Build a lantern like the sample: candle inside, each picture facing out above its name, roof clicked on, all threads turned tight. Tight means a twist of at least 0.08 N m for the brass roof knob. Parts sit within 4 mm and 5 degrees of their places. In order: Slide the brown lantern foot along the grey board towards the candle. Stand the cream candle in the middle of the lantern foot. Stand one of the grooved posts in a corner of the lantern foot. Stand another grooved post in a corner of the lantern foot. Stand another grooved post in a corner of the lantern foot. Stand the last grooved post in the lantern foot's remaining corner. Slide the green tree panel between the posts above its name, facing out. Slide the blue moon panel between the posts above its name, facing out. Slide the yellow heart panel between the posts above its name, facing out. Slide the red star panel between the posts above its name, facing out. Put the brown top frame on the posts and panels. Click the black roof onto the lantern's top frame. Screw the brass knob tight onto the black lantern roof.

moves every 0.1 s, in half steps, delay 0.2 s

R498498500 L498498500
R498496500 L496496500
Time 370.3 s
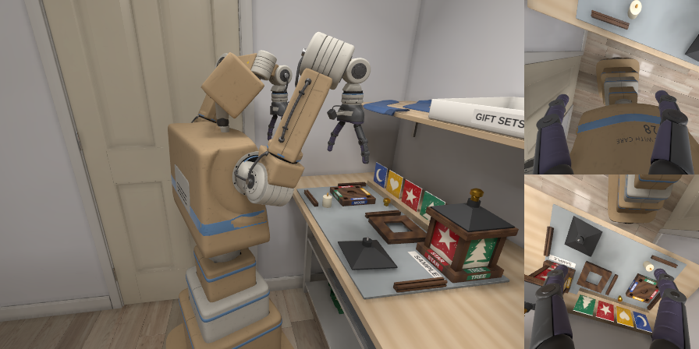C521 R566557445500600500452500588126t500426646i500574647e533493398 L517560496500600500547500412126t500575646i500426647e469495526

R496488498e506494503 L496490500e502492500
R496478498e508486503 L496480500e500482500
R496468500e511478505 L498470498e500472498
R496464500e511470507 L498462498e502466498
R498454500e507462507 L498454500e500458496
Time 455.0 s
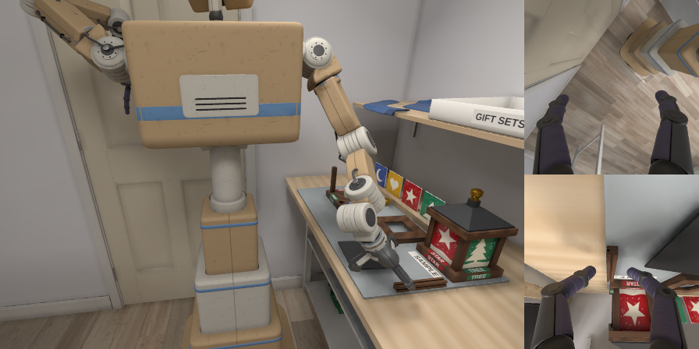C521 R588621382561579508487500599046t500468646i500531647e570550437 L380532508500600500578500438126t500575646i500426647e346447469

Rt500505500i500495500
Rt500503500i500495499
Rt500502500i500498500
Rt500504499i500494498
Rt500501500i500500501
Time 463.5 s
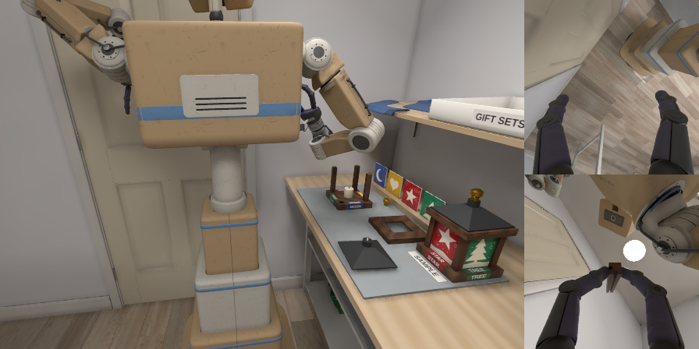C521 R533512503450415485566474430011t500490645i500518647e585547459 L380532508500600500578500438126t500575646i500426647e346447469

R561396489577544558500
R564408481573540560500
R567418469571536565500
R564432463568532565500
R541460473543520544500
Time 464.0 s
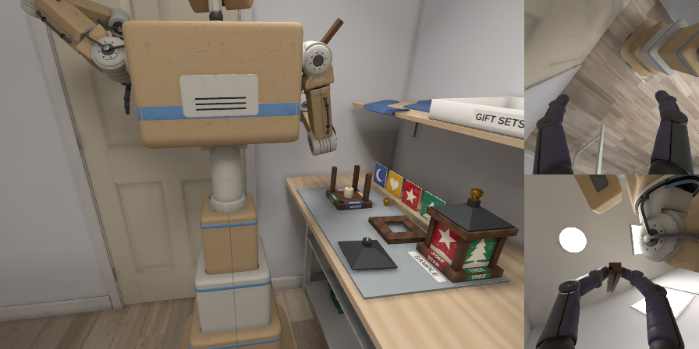C521 R548485502475424440526554420011t500490645i500518647e556558485 L380532508500600500578500438126t500575646i500426647e346447469

hold
R506496495
hold
hold
hold
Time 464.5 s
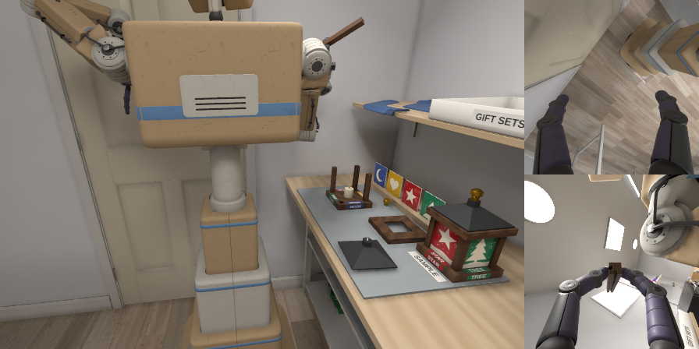C521 R557477497486441421494580441011t500490645i500518647e542551504 L380532508500600500578500438126t500575646i500426647e345447468

R500496498
R502494498
hold
hold
hold
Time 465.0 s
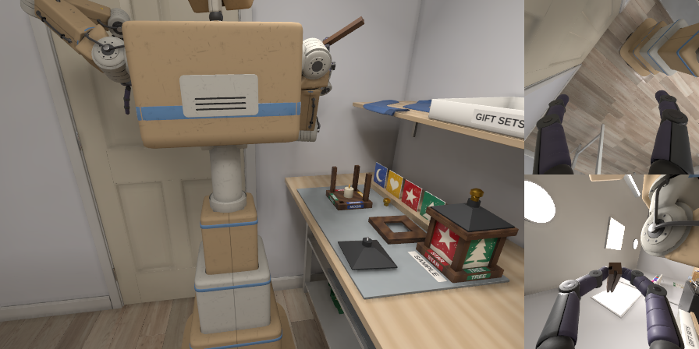C521 R557476497486440421494580440011t500490645i500518647e543551504 L380532508500600500578500438126t500575646i500426647e345447468

R524482477529510527500
R548466457558518556500t500522488i500464481
R554464446572518571500t500518491i500469485
R552474444574512570500t500521489i500466482
R552482442574504570500t500523487i500463479
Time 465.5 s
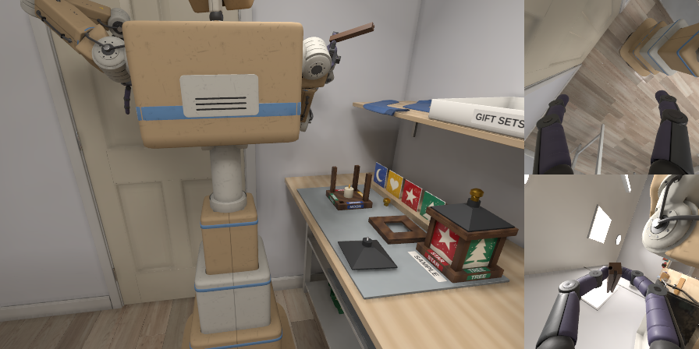C521 R563473491491460409469588464011t500490646i500518647e537542516 L380532508500600500578500438126t500575646i500426647e346447468

R550488442576500568500t500524486i500461477
R546494445575494564500e481298542
R544498447577488562500e487290513
R543502449577482560500e502292484
R539506453574480554500e513300456
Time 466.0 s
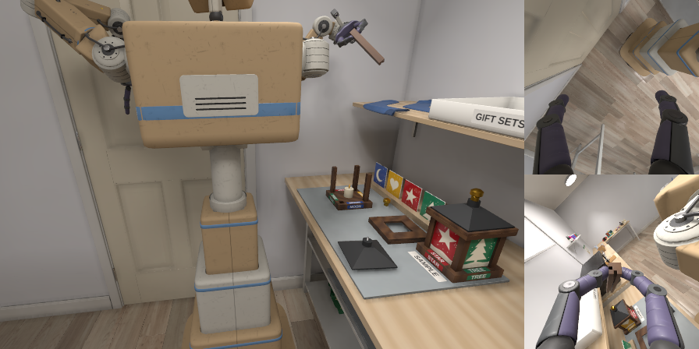C521 R575472478495522403421559517011t500490645i500518646e530497537 L380532508500600500578500438126t500575646i500426647e345447468

R539510455574478550500e525308431
R534512460569478543500
R527510467556482534500t500519490i500468484
R518506478537486522500t500516492i500473487e515418432
R509502489517492510500t500510495i500480492
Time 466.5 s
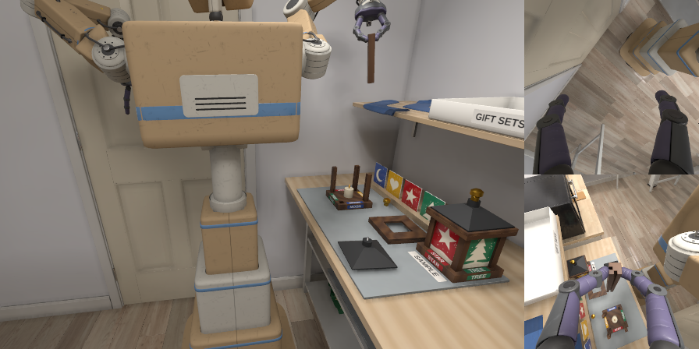C521 R585475469488574433402503521011t500490645i500518647e536448525 L380532508500600500578500438126t500575646i500426647e345447468

hold
Rt500511495
Rt500512495i500481492
hold
hold
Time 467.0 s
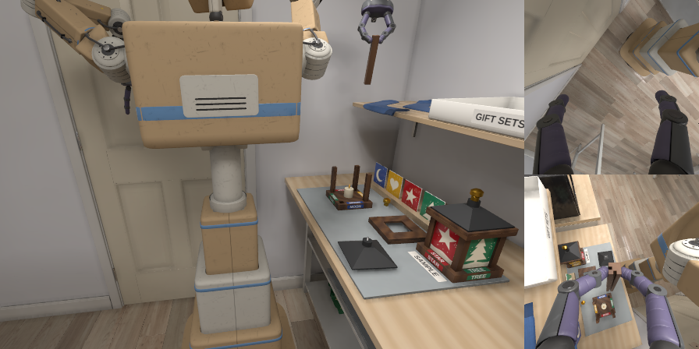C521 R586476468485580441402494516012t500489646i500518647e538437516 L380532508500600499578499438126t500575646i500426647e346447469

R501498494
R501500492
hold
hold
hold
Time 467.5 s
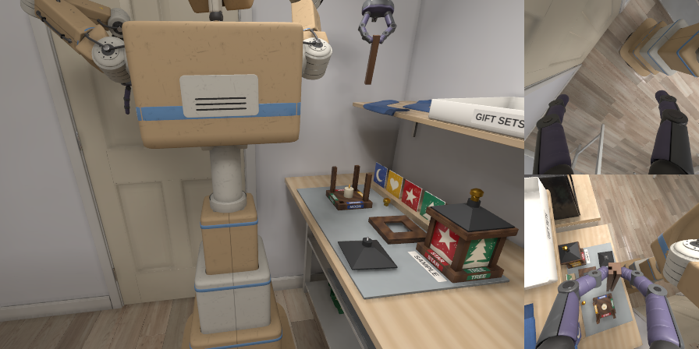C521 R586476467485580441402494517012t500489646i500518647e539438517 L380532508500600500578500438126t500575646i500426647e346447468

hold
R502500496 L500500498
R502508496e495502494 L500506498e495520507
R500516496e491512493 L502516498e489538511
R500526496e491522495 L502524496e489550511
R500532496e492532497 L500532496e491554511
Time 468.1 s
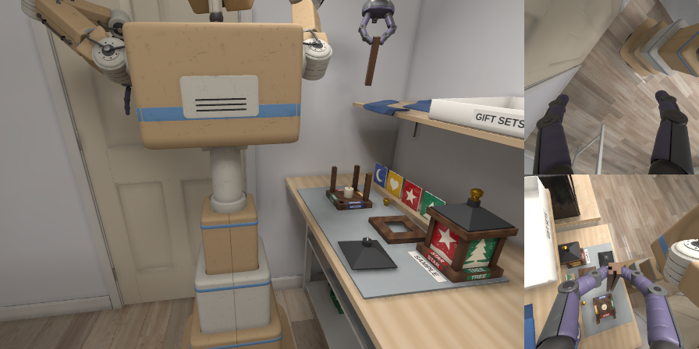C521 R587478467485580441402494517012t500489646i500518647e539439517 L380534508500600500578500438126t500575646i500426647e345448469

R500542496e494540499 L500542498e491562511
R500550496e494546503 L500550498e491566513
R500556496e497552506 L502554498e492568515
R502550498e496548504 L502548498e493564513
R502546498e498544500 L502544498e495560511
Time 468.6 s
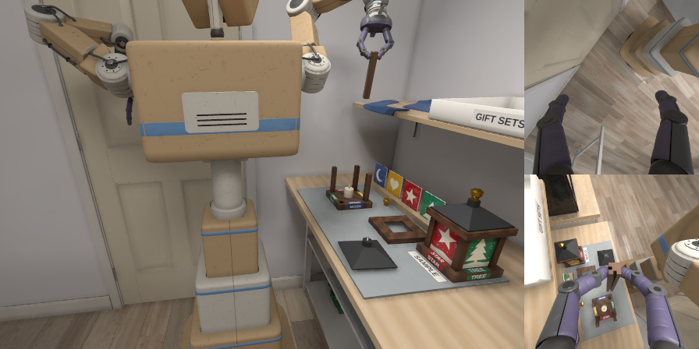C521 R586487467485580441402494517012t500489646i500518647e538448517 L380543508500600500578499438126t500575646i500426647e342463471

R502542496e496540496 L500542496e497554506
R500542496e496542498 L500542496e497554506
R500542496e496540498 L500542498e499552506
R500544496e496544500 L502544498e499550506
R500542498e496542498 L502540498e500546504
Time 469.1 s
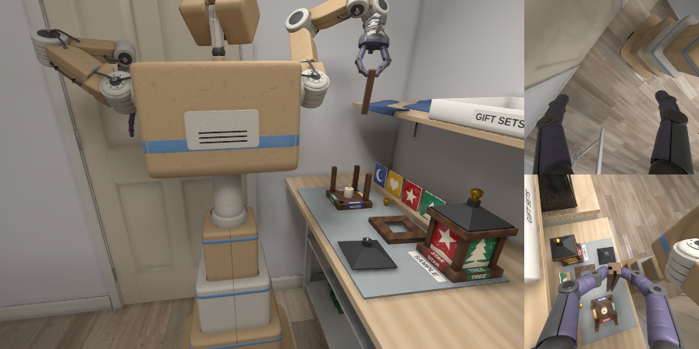C521 R586501467485580441402494517012t500489646i500518647e537460518 L380557508500600500578500438126t500575646i500426647e341479473

R500544498e498544500 L502542498e500546504
R502542496e498540498 L500540498e500544502
R502544496e498542500 L500542498e500544504
R500540496e496540498 L502540498e500542504
R500542496e498542500 L502542498e500542504
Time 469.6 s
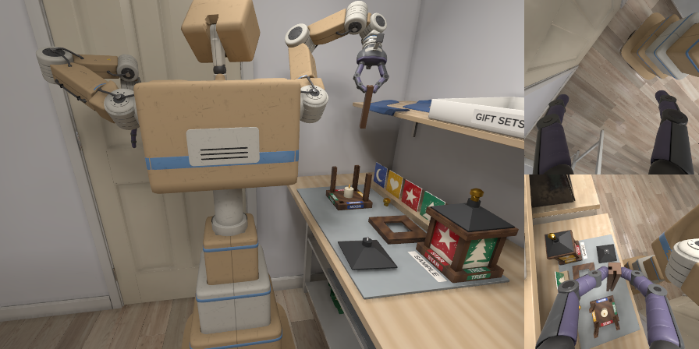C521 R586513467485580441402494517012t500489646i500518647e537472519 L380568508500600500578500438126t500575646i500426647e340491474

R500542498e498542500 L502540496e500544502
R500542498e498542500 L500540498e500544502
R502540496e498542500 L500540498e500544504
R502542496e498542500 L500542498e500544504
R500542498e498542500 L502540498e500544504
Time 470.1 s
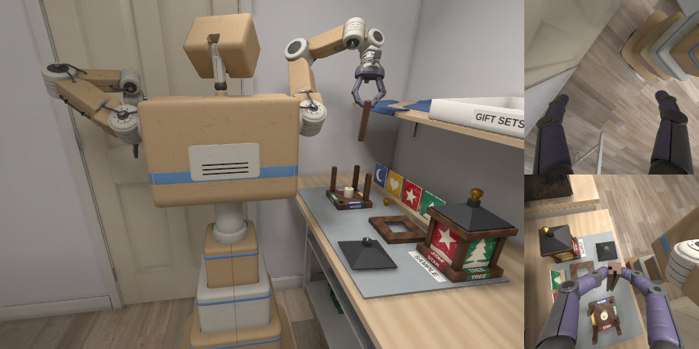C521 R586524467485580441402494517012t500489646i500518647e537484519 L380580508500600500578500438126t500575646i500426647e340502474

R500542498e498544502 L502542498e500544504
R500542496e498544502 L500542498e500544504
R502540496e498542502 L500540498e500542502
R502542498e498542502 L500540496e500544504
R502540498e498542502 L502540498e500544504
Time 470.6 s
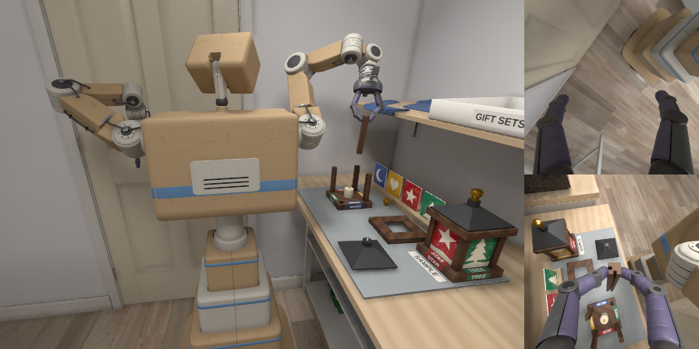C521 R586535467485580441402494517012t500489646i500518647e537495520 L380591508500600500578500438126t500575646i500426647e340514474

R500538496e498542500 L502538498e500542504
R500532496e498538498 L500532498e500540502
R500526496e498530496 L500522498e500532500
R500514496e498518496 L502512498e502518500
R502506496 L502504498
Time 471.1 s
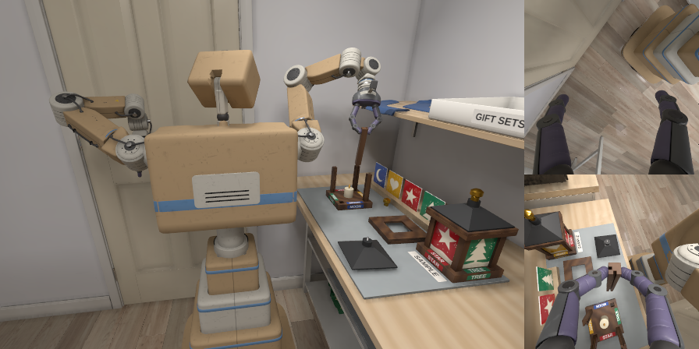C521 R586545467485580441402494517012t500489646i500518647e537506521 L380601508500600500578500438126t500575646i500426647e340525474

hold
hold
R500500498
hold
R500502500
R499516510498500504500
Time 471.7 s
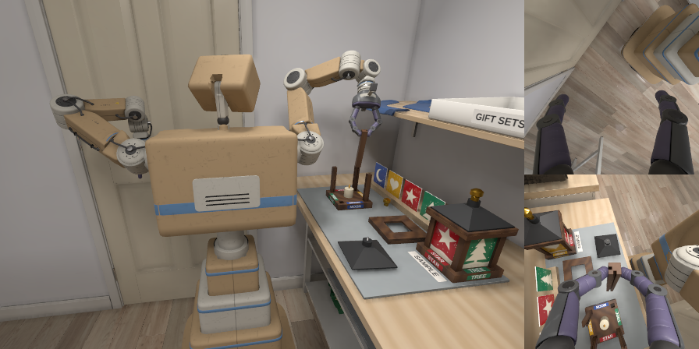C521 R586546466485580441402494517012t500489646i500518647e537509521 L380602508500600500578500438126t500575646i500426647e340527474

R499536524495496507500
R499566548489490511500
R497590569483484514500
R493604581481480510500t500515493i500477490
R489612584482476502500t500517492i500473488
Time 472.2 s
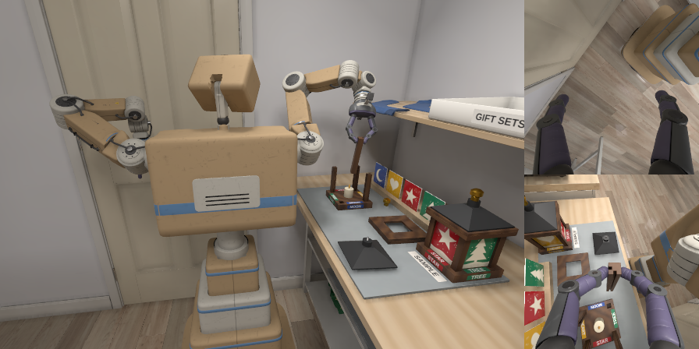C521 R586556474483575436401489513012t500489646i500518647e535512523 L380602508500600500578500438126t500575646i500426647e340527474

R486608578485476490500t500520490i500470485
R484602570488476481500t500522488i500467482
R483586550492480481500t500524486i500464479
R487566530496486486500t500525486i500462478
R495542513501492492500
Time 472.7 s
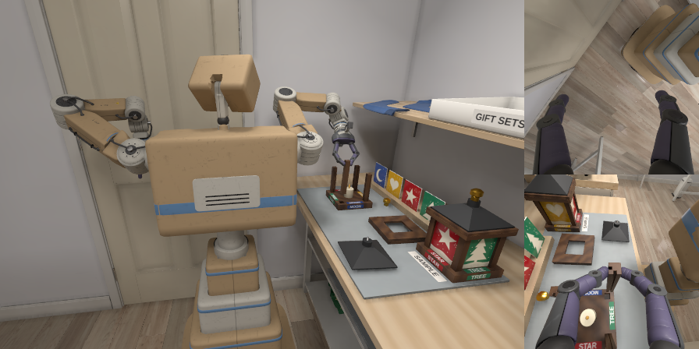C521 R583583494502563422400495494011t500490645i500517646e524526531 L380602508500600500578500438126t500575646i500426647e340527474

R500524502
Rt500522488i500465481
R502502498t500517492i500473487
Rt500511495i500481492
hold
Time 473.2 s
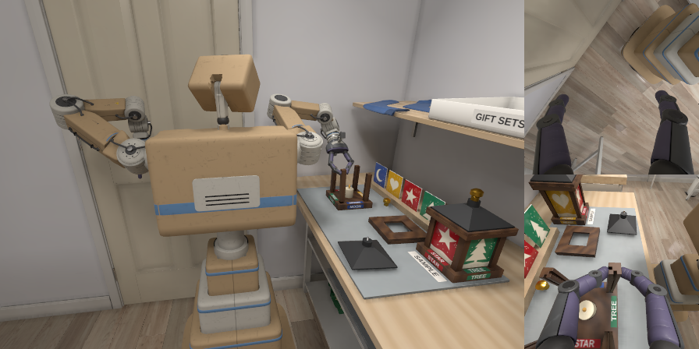C521 R582592496509562422401500489011t500490645i500517646e519533533 L380602508500600500578500438126t500575646i500426647e340527474

hold
hold
R502498500
R502498502
hold
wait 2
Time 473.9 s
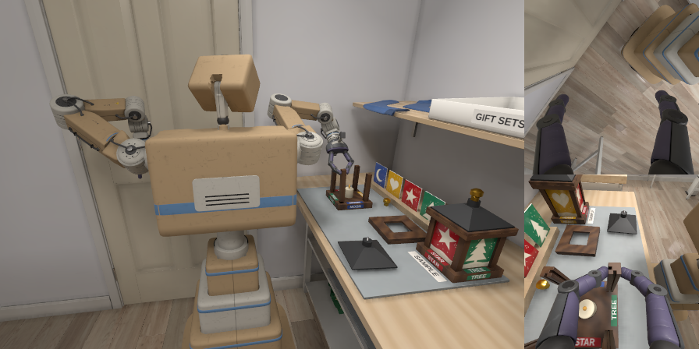C521 R582592497509562422401500489012t500489646i500518646e520532533 L380602508500600500578500438126t500575646i500426647e340527474

R504498496500502502500
R508498495498504504500
R510498495499506506500
R507500493501506506500
hold
R502498496500500502500
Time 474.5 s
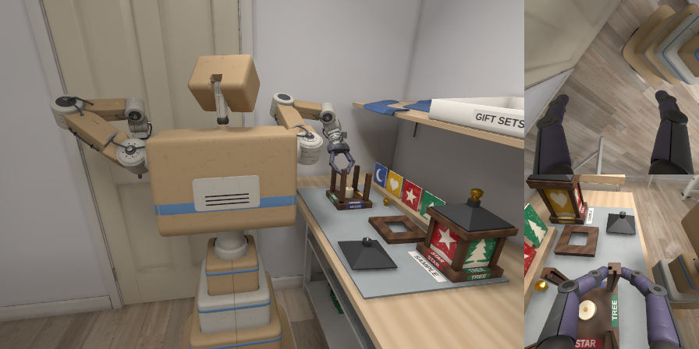C521 R583592497506562422400498491012t500489646i500518646e523531533 L380602508500600500578500438126t500575646i500426647e340527474

hold
hold
hold
R502502498
R502504500
R502506498
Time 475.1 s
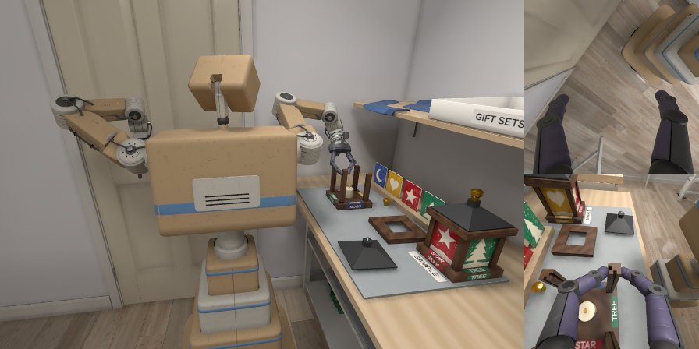C521 R583592496503562422400496493012t500489646i500518646e525531534 L380602508500600500578500438126t500575646i500426647e340527474

R500508498
R500508498
R500508498
R502510498
R502510498
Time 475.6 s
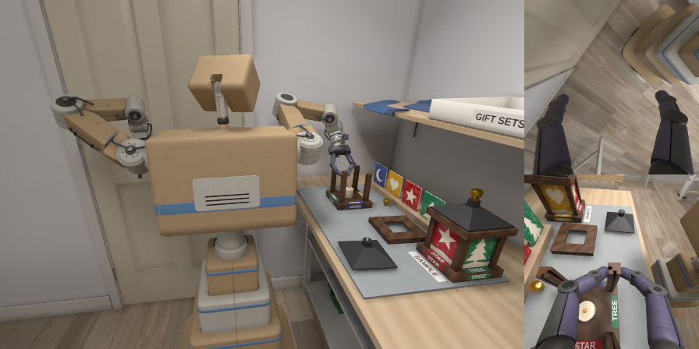C521 R583594496503562422400496493012t500489646i500518646e525532534 L380602508500600500578500438126t500575646i500426647e340527474

R502508498
R500508498
R500508496
R502510496
R502508498
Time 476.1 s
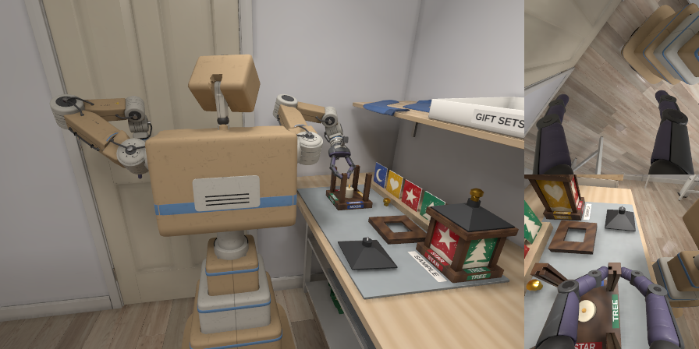C521 R583597496503562422400496493012t500489646i500518646e526533535 L380602508500600500578500438126t500575646i500426647e340527474

R502506500
R500504498t500514494i500479491
R502498498t500516493i500475489
hold
R502498498
